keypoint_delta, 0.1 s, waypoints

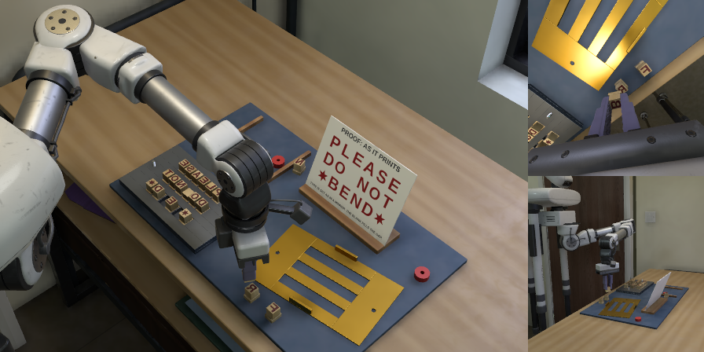R -27 961 730, 1 100 -1, 23 -1 -97, 16. Base. Camera 1036, 0 72 70, 100 0 0

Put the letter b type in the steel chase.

R447500567490500475509500527 B500500500
